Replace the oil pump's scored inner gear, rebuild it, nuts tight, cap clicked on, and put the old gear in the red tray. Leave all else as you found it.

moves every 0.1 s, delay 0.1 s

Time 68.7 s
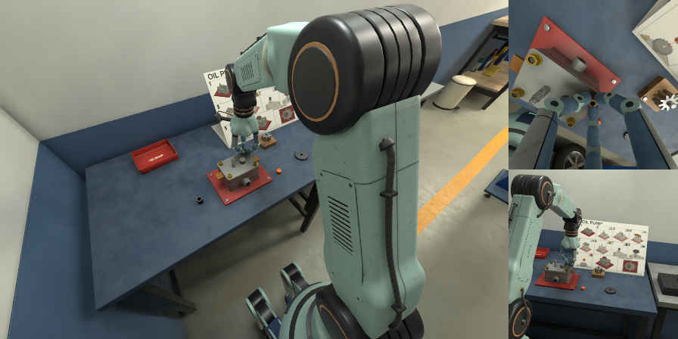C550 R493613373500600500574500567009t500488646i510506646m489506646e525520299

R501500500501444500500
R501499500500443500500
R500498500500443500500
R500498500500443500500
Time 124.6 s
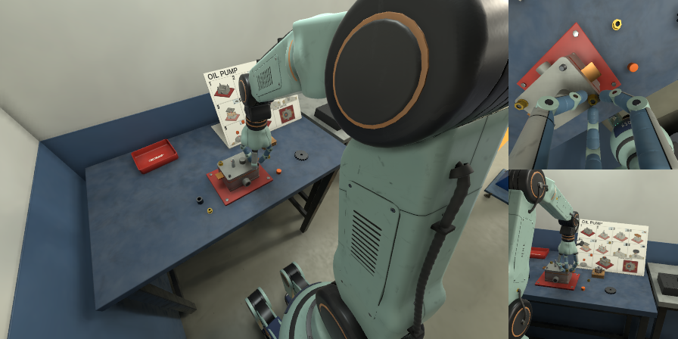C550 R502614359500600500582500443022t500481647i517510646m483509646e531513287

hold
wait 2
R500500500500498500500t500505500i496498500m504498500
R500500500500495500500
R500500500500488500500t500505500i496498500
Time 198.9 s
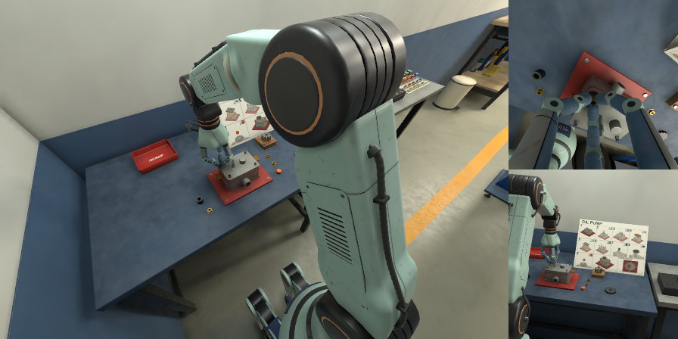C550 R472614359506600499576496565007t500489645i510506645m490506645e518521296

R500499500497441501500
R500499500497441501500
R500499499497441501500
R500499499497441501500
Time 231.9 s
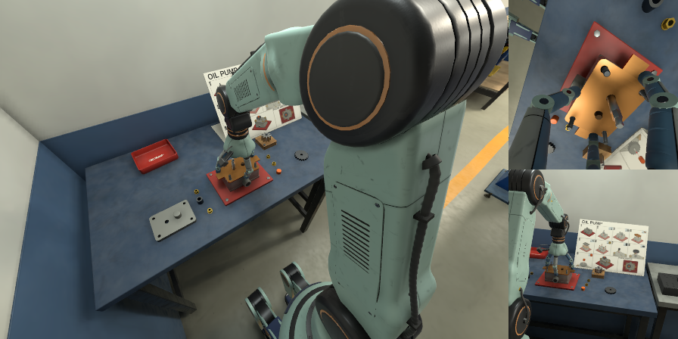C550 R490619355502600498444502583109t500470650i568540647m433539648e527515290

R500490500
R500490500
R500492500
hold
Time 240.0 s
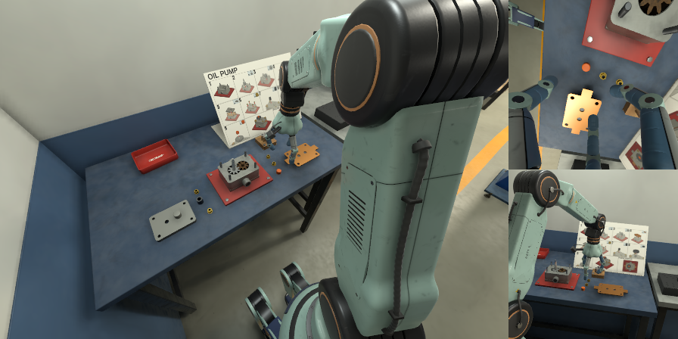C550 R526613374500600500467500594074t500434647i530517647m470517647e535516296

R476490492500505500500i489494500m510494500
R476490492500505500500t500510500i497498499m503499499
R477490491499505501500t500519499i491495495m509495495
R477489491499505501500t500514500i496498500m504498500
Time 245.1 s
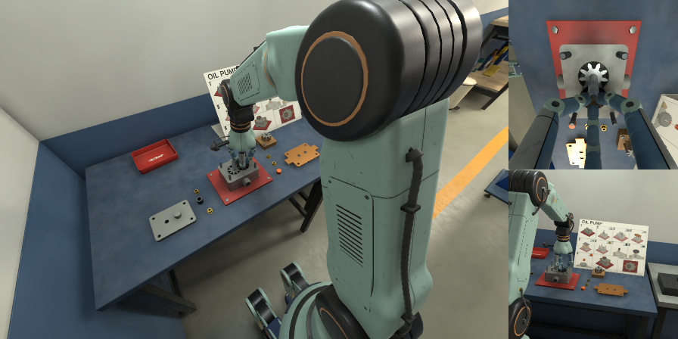C550 R491618361500600499494501600007t500489646i510506646m490506646e526517293

R500484500m513493492
R500480500
R500478500
R500478500
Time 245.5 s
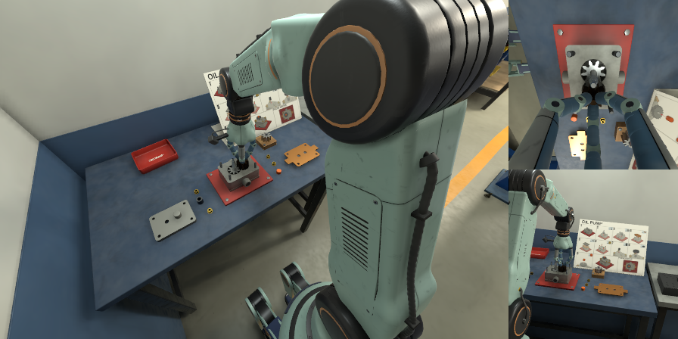C550 R491610361500600500494500600007t500489646i510506646m490506646e527515291

R500478500
R500477500
R494480501501500501500
R484483503503501503500
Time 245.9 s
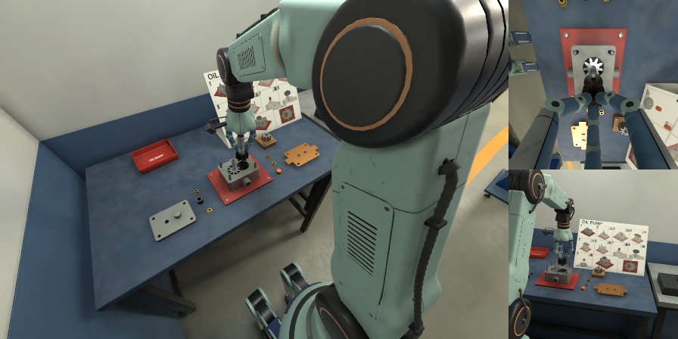C550 R491601361500600500494500600007t500489646i510506646m490506646e529514288

R471489504504503505500
R459496506505504506500
R453503507505503507500
R450507508506503507500
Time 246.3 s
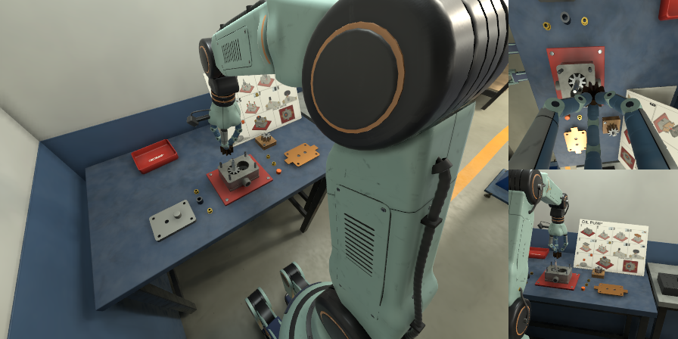C550 R476597364492600506498493600007t500489646i510506646m490506646e527514289

R450508508506503508500
R449509508506503508500
R450509508505504508500
R449509508505504509500
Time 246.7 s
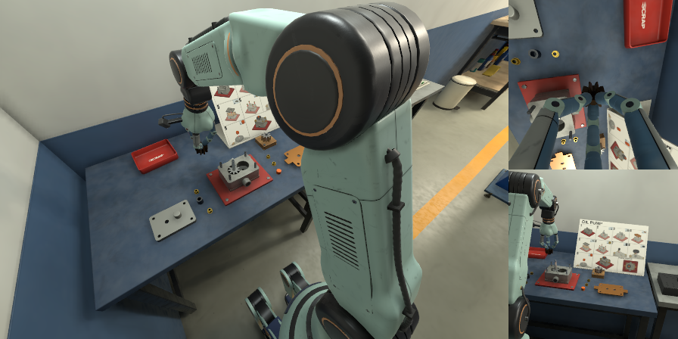C550 R454601367483597515504486599007t500489646i510506646m490506646e520518293

R449509508506503509500
R450509508506503508500
R450509508505503508500
R450509508505503509500
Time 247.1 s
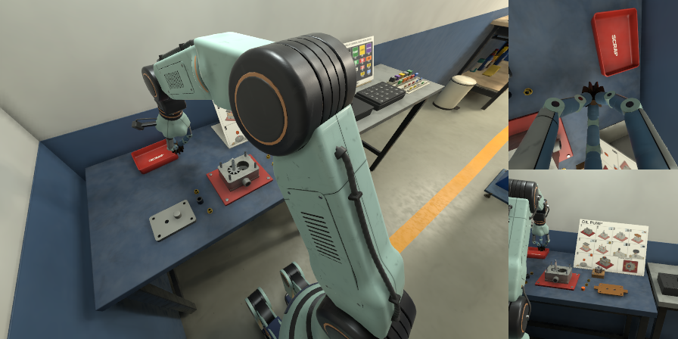C550 R432605371473593523511479597007t500489646i510506646m490506646e510525298

R449510508506503509500
R450511508506503509500
R458513507505503509500
R469514504505503509500
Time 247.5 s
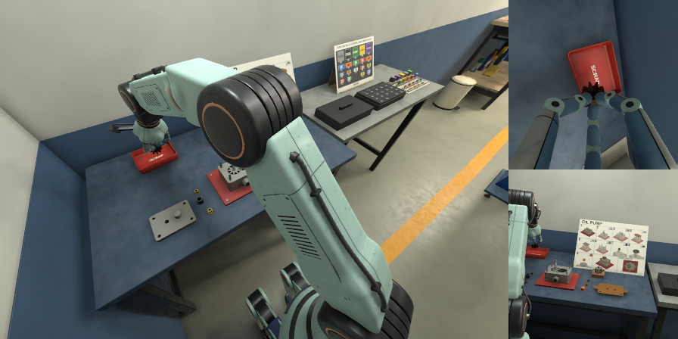C550 R410609375463588531519474595007t500489646i510506646m490506646e500534302

R481512503505502508500
R489509501504502507500
R495506501
R499502501501500502500
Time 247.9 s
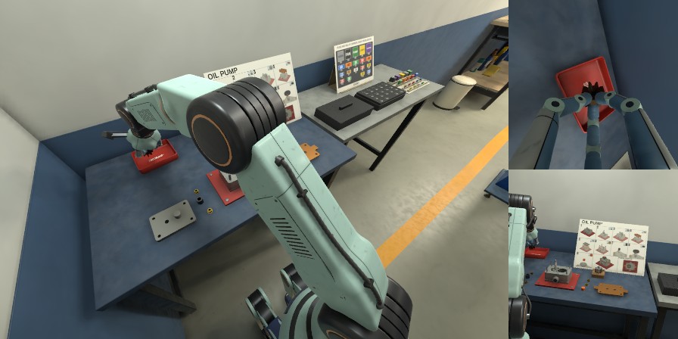C550 R402614376456582537525471593007t500489646i510506646m490506646e495538303

hold
hold
Ri487491492m512494493
R500500500
hold
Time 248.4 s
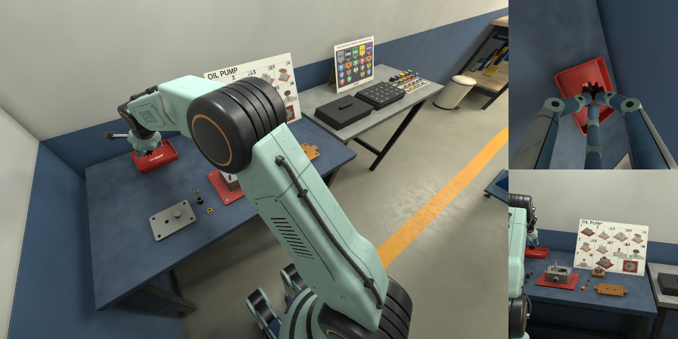C550 R402615376455581537525471592007t500489646i510506646m490506646e495537303

hold
hold
R497498506501501500500
R494499512
R491504517500501500500
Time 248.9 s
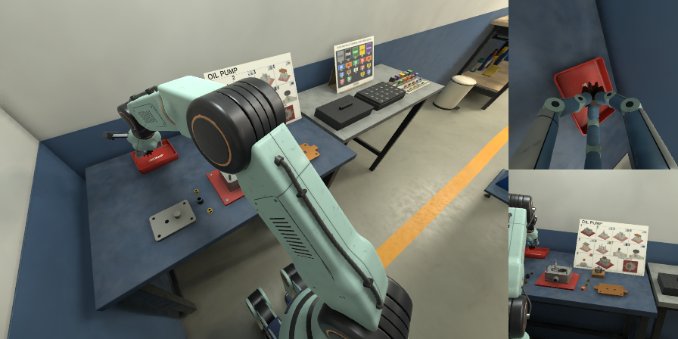C550 R401614377455581538525470592007t500489646i510506646m490506646e495538303

R491510519
R494515512
R498518504500501501500
R500516500
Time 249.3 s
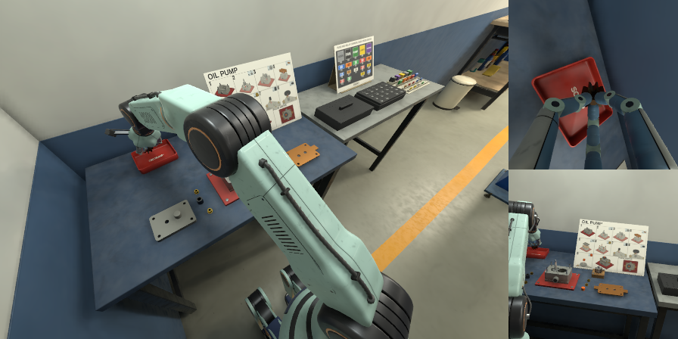C550 R398619384456581538526471592007t500489646i510506646m490506646e491546307

R501512499
R501507500
R500503500
R500501500
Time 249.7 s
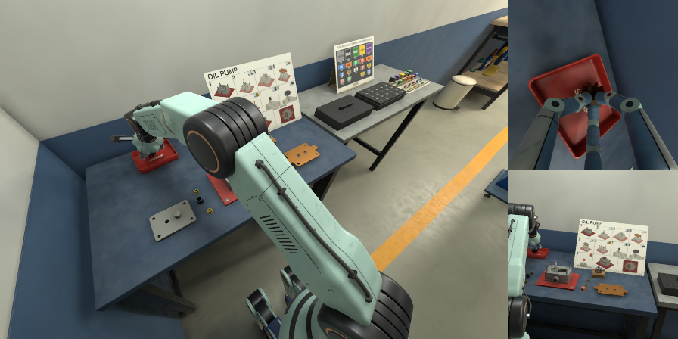C550 R398624384456581539527471592007t500489646i510506646m490506646e490547308

hold
hold
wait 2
R500500500t500505497i493496496m506497497
Rt500501500i499500500m501500500
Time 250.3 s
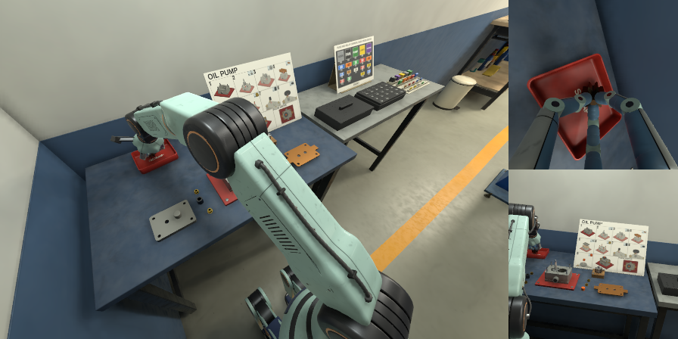C550 R398625384455581539527471592007t500489646i510506646m490506646e490548308

R500499500t500498500i502501500m498501500
Rt500496500i504502500m496502500
Rt500491499i508504499m492505499
Rt500491500i507504500m492505500
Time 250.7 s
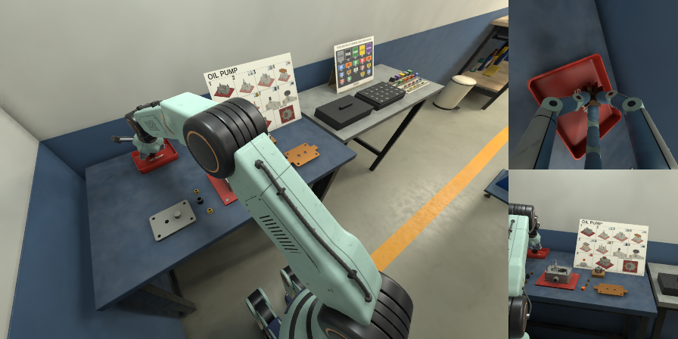C550 R398624384455581539527471592014t500485647i513507646m487507646e490548308

Rt500495500m495503500
Rm498501501
R500499500
R500496499
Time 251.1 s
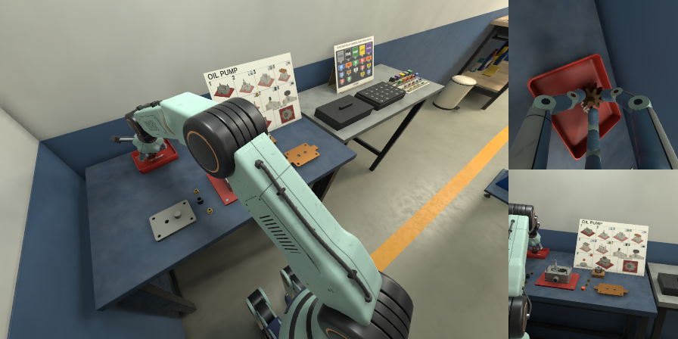C550 R398624384455581539527471592028t500478646i519510646m481511646e490548308

R500490499
R500484500
R506482499500499499500
R516483497499499497500
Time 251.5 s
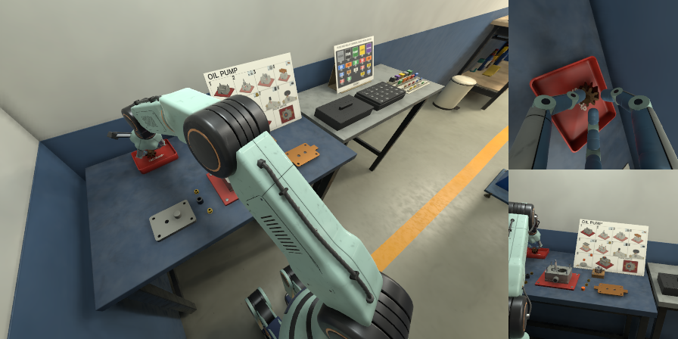C550 R398619384455581539527471592028t500478646i519511646m481511647e491546308

R529485495497499495500
R541488492496498494500
R548491491497497494500
R551495491497497494500
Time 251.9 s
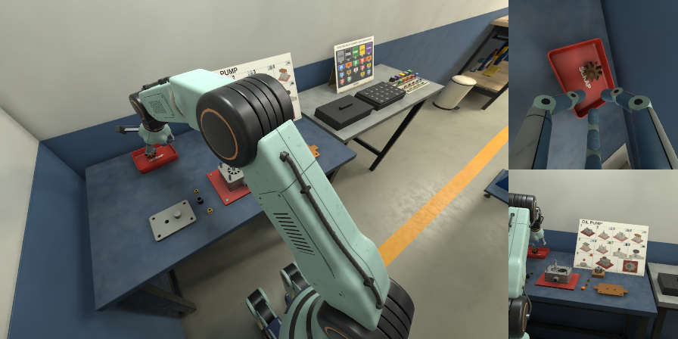C550 R412614381460585535522472594028t500478646i519511646m481511647e498537305

R552498491496498493500
R553499493495498493500
R553498494496498493500
R553498496496498493500
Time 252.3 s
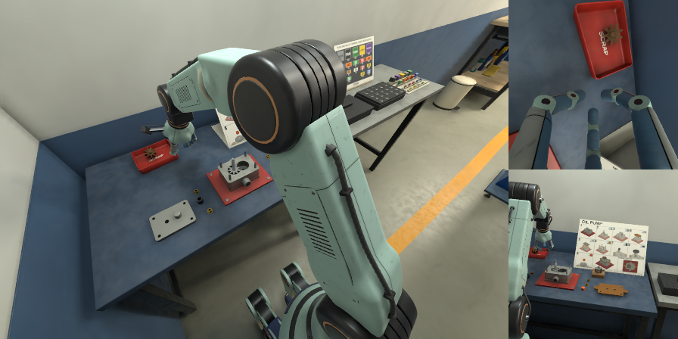C550 R435613377467590529516475596028t500478646i519511646m481511647e510527301

R553499498496498493500
R553499501495497494500
R553499504495497494500
R552499508496498493500
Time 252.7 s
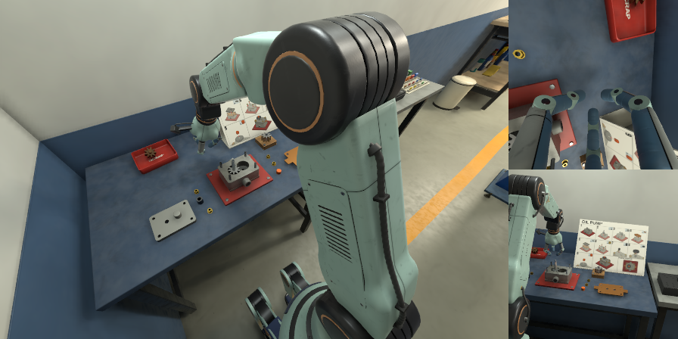C550 R458612377473594522510480597028t500478646i519511646m481511647e519521297

R551498512496498493500
R551498516496497494500
R550499520496497494500
R547499524496498494500
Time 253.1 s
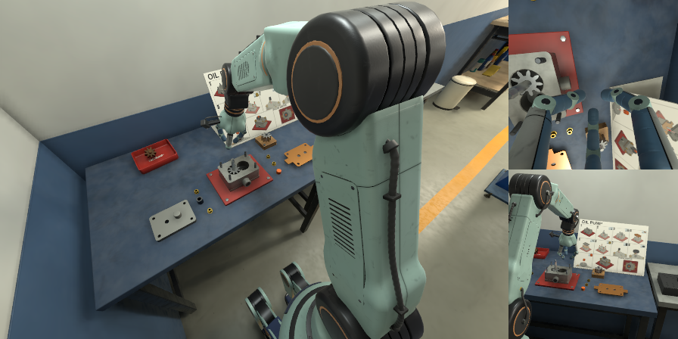C550 R481611382481597516505485599028t500478646i519511646m481511647e525519298

R544499528496498494500
R543499532496497493500
R541500535496497494500
R539502537496497494500
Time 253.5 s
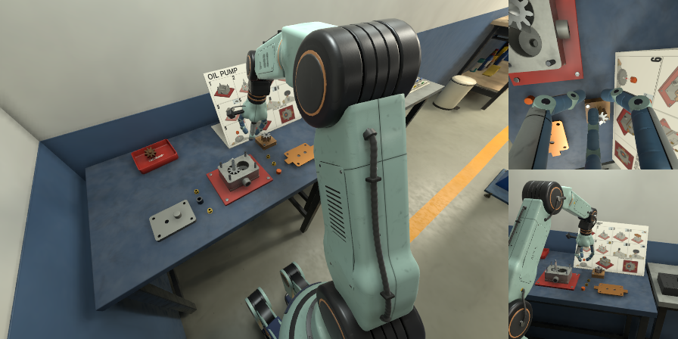C550 R500610395489599509500491600028t500478646i519511646m481511647e528524307

R532505532496497494500
R523509524496497494500
R515510516497498495500
R508509509497499496500
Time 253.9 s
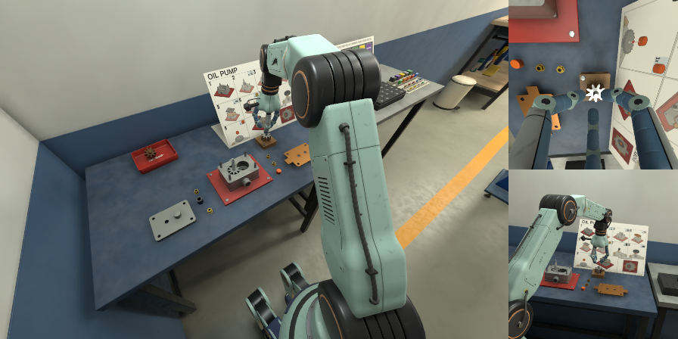C550 R512612406496600503495497600028t500478646i519511646m481511647e530534320

R504505504
R501503502500499499500
hold
R500500500500500500500
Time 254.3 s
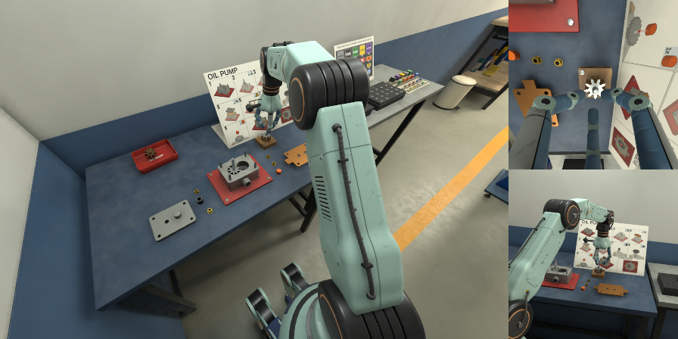C550 R515615409500600500494500600028t500478646i519511646m481511647e530538325

hold
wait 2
R498503501t500502499i497499499m503498499
R497508502t500505498i493496497m507496497
R498512502t500501500i498499499m502499499
